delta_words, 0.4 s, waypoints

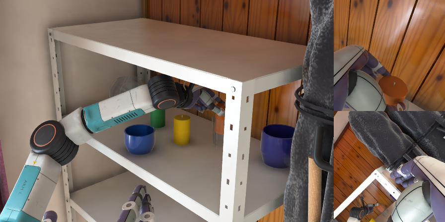R -84 280 410, -14 -5 99, 97 -22 12, 93, tips 15 -10 122, 21 103 119, 4 105 123, -13 105 119, -28 101 98. L 163 398 1080, 83 56 3, -4 11 -99, 22, tips 15 -18 122, 15 -78 123, 7 -32 69, -7 -28 64, -17 -31 57. Camera 516, 0 35 94, 100 0 0

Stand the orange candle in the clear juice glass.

R right 0 L right 0 open 3t500502500i500498500m500500500r500500499l501500500
